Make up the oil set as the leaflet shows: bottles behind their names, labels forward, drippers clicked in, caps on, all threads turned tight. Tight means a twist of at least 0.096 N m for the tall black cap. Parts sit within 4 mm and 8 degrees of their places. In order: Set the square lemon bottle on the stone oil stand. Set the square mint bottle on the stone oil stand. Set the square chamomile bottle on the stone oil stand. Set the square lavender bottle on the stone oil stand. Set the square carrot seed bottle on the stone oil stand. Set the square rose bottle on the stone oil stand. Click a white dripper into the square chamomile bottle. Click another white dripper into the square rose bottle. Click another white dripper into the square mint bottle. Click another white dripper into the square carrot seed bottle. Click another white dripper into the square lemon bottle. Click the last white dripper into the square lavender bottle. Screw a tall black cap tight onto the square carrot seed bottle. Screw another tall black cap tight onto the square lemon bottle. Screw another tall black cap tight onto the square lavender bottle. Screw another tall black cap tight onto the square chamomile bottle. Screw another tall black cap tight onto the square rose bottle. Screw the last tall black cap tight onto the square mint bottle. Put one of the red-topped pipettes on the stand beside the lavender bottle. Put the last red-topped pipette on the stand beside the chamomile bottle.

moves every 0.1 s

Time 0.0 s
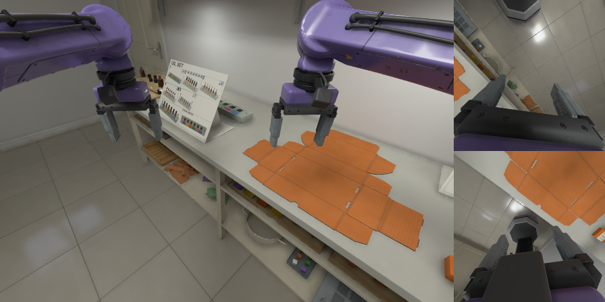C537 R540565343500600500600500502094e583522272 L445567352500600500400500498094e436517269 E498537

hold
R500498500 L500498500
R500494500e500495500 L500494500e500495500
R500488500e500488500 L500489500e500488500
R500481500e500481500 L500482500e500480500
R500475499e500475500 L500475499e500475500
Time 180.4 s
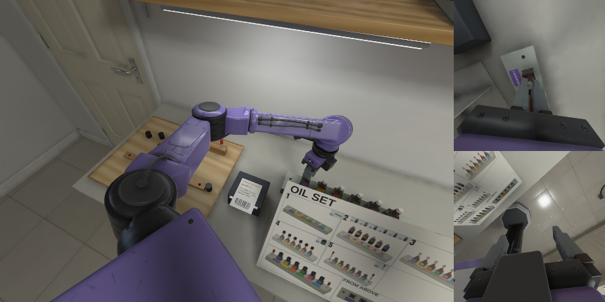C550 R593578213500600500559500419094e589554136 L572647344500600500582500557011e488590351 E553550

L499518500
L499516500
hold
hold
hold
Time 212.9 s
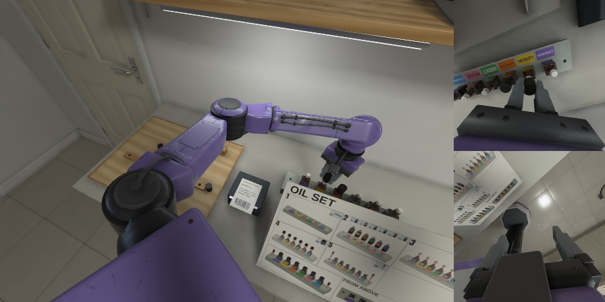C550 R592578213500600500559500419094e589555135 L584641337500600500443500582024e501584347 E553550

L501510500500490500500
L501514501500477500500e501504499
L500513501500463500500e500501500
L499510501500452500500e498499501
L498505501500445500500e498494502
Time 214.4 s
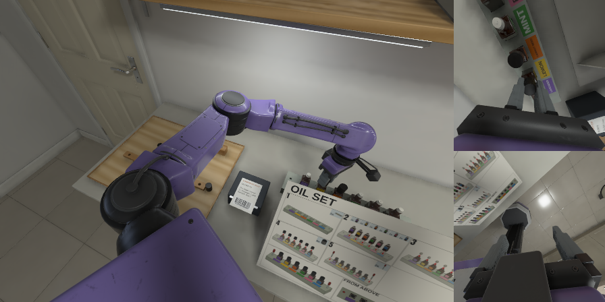C550 R593578213500600500559500419094e589554135 L584647337500600500412500453024e502579347 E553550

hold
hold
hold
hold
L500502500500524500500
L500502500500549500500e498508500
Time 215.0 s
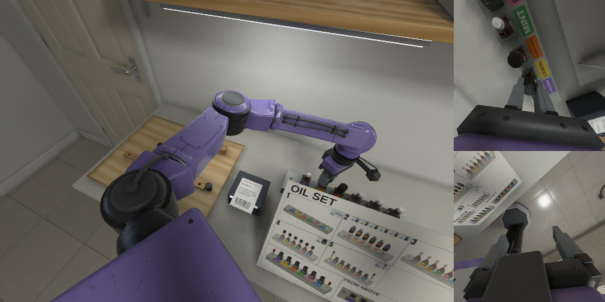C550 R593577213500600500559500419094e589554136 L584647337500600500410500457024e502579347 E553550

L500502500500569500500e499514499
L500502500500577500500
L500502501500579500500e498515499
L500502501500580500500
L499502500500580500500e497515499
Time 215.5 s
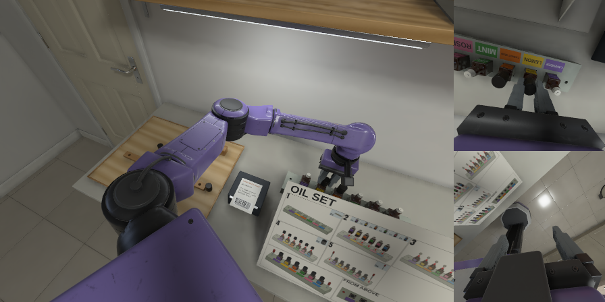C550 R592578213500600500559500419094e589554136 L585647337500600500415500553024e501584347 E553550

L499502500500580500500
L499502501500580500500e499514498
L499502501500580500500
L499502501501580500500e500515497
L499502501501580500500
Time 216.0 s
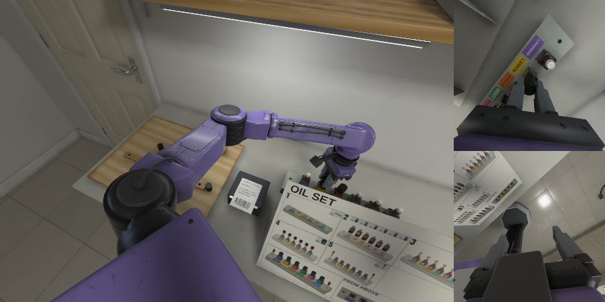C550 R592578213500600500559500419094e589554136 L584647337501600499508501600024e501589346 E553550

L499502501501580500500e500513497
L499502501501580500500e500512497
L499502502501580500500e500514496
L499502502501580500500
L500502502501580500500e501512496
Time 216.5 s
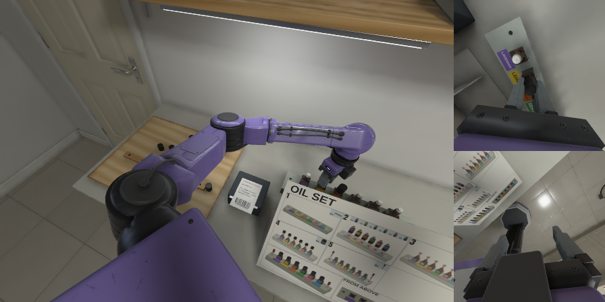C550 R593578213500600500559500419094e589554136 L584648337500600499592500539024e501594345 E553550

L500502502501580500500
L500502502501580500500e501514495
L500502502501581500500
L500502502501580500500e500512495
L500502502500580499500
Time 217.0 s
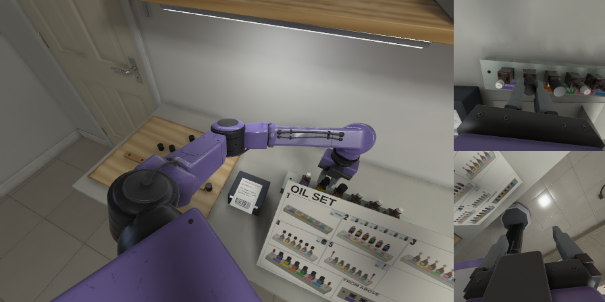C550 R593578213500600500559500419094e589554136 L584648337500600500576500435024e501598343 E553550

L500502502500580499500e500512495
L500502502500580499500
L500502501501580499500e500512495
L500502501501576499500
L500502501501556500500e501509496
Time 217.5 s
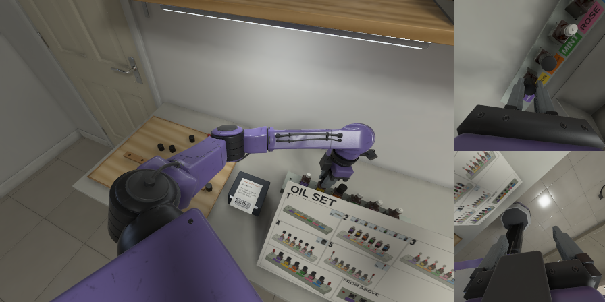C550 R593578213500600500559500419094e589554136 L584648337500600500479500402024e501602342 E553550

L500502501500528500510
L500501501500489500500
L500500501500456500500e500496502
L500500501500433500500
L500500501500424500500e501493503
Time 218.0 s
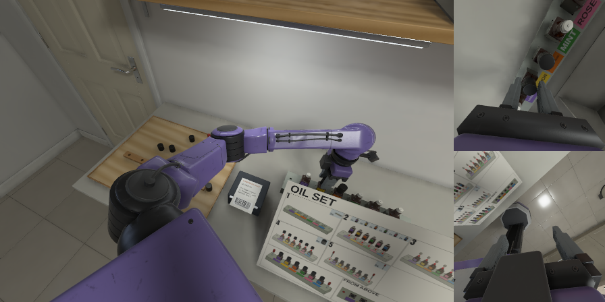C550 R593578213500600500559500419094e589554136 L584648337500600500491500400034e501601342 E553550

L500500500500421500500
L500500499500420500500e500491504
L500499500500419500500e500490504
L500499500500419500500
L500500500500419500500e500489504
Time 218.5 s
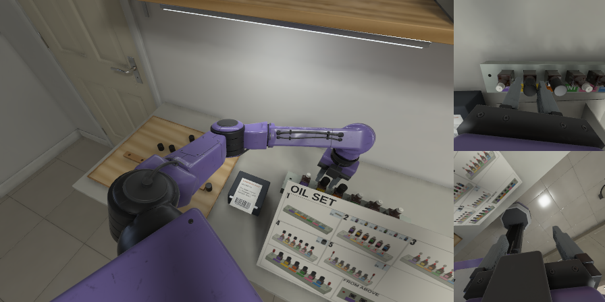C550 R593578213500600500559500419094e589554136 L584648337500600500585500447034e501597344 E553550

L500500500500419500500e500491503
L500500500500420500500
L500499500500420500500e500490503
L500500500499420500500
L500500500499419500500e500490503
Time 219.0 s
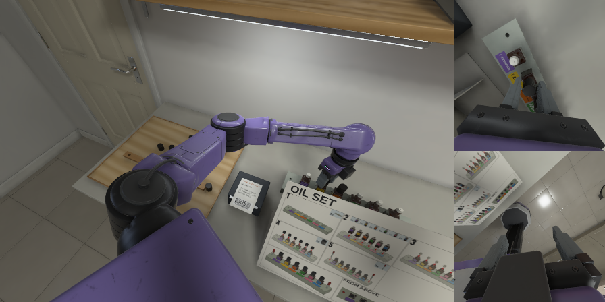C550 R592578213500600500559500419094e589554135 L584648337500600500585500553034e501593345 E553550

L499500500499419500500
L499500500500419500500e502491502
L499500500500420501500
L500500500500420500500e502491501
L500499500500420500500
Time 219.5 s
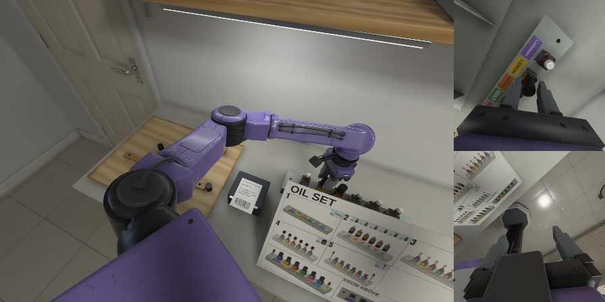C550 R593578213500600500559500419094e589554135 L584648337500600500489500599034e501589346 E553550

L500499500500423500500e502490501
L500500500499444500500
L500500500499472500486
L500500500500512500500
L500500500500545500500e499507499
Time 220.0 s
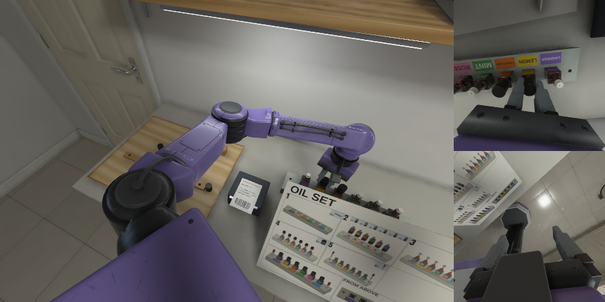C550 R592578213500600500559500419094e589554135 L584648337500600500431500572024e501586346 E553550

L500500501500568500500
L500500501500577500500e498514498
L500500501500580499500
L500500501500580499500e498514498
L500500501501581499500
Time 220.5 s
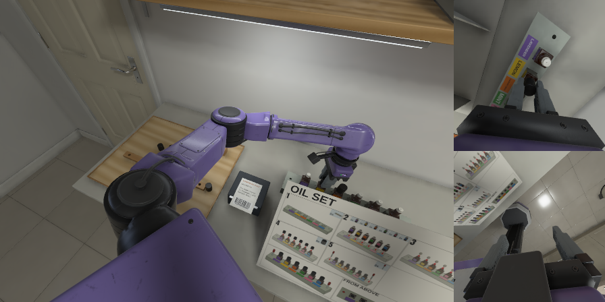C550 R592578213500600500559500419094e589554136 L584648337500600499524501597024e501590346 E553550

L500500501501581500500e500514496
L500500500501581500500
L500500500501580500500e500512496
L500500500500580499500
L500500500500580499500e499511497
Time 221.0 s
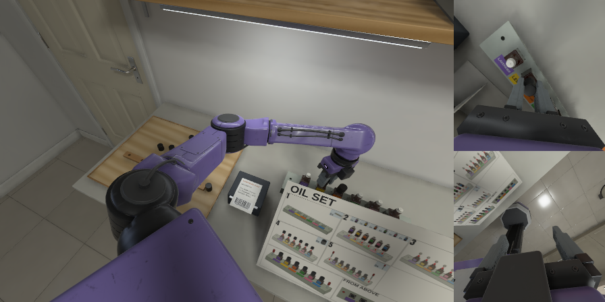C550 R592578213500600500559500419094e589554135 L584648337500600500598500521024e501595344 E553550

L500500500500581500500e500512496
L500501500501581500500
L500501501501581500500e500510496
L500500501500580499500e500510496
L500500501500580499500
